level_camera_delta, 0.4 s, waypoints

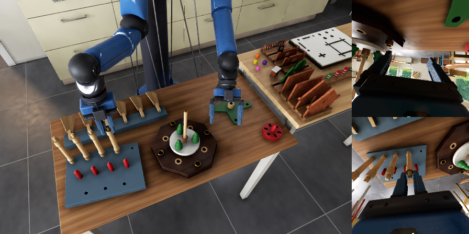R -222 608 420, 6 99 -16, 95 -1 30, 20. L 184 708 523, -4 64 -77, 100 1 -5, 94. Base. Camera 1512, -1 79 61, 100 1 0

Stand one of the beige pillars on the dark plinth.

R499498501500500500480 L500500500 B500500500
